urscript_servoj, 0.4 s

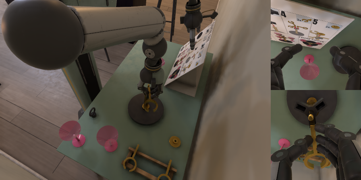R joints 116 29 -115 121 -68 11 150, 447 -114 226, 4 1 -100, 87 50 3, 3, tips 0 -14 144, 23 6 147, 0 6 146, -23 6 147. L joints 125 44 -115 123 -72 4 -91, 519 201 303, 30 -2 -95, 21 -97 9, 50, tips 0 35 145, 23 -99 132, 0 -33 146, -23 -102 129. Torso joints 766. Base. Camera 570 -487 761, -28 53 -80, 88 48 1
servoj([2.0271, 0.4977, -2.0038, 2.1126, -1.1869, 0.1993, 2.6259]) # right
rq_move(250) # right
set_thumb([0.000, -0.014, 0.144]) # right
set_index([0.023, 0.006, 0.147]) # right
set_middle([0.000, 0.006, 0.146]) # right
set_ring([-0.023, 0.006, 0.147]) # right
servoj([2.1851, 0.7741, -2.0021, 2.1455, -1.2544, 0.0720, -1.5800]) # left
rq_move(154) # left
set_thumb([0.000, 0.035, 0.145]) # left
set_index([0.023, -0.099, 0.132]) # left
set_middle([0.000, -0.033, 0.146]) # left
set_ring([-0.023, -0.102, 0.129]) # left
set_torso([0.766])
set_base([0.000, 0.000, 0.0000])

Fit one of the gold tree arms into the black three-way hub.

servoj([2.0133, 0.4949, -2.0102, 2.1079, -1.1817, 0.1838, 2.6227]) # right
rq_move(255) # right
set_thumb([0.000, 0.004, 0.136]) # right
set_index([0.023, -0.004, 0.142]) # right
set_middle([0.000, -0.001, 0.142]) # right
set_ring([-0.023, -0.004, 0.143]) # right
set_index([0.023, -0.103, 0.128]) # left
set_base([0.000, 0.000, 0.0003])
